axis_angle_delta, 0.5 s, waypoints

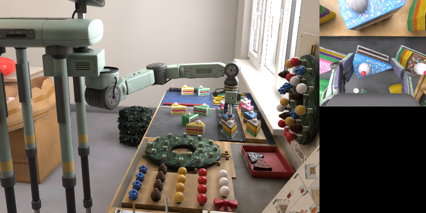R 796 183 42, 0 0 -100, -17 -99 0, 91. Base. Camera 412 -1306 553, 3 96 -29, 100 -3 1

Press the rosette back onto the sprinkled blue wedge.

position: 0.0 0.3 3.5; rotation: -0.17 0.18 0.97 0.5
base: 0.0 0.0 0.0
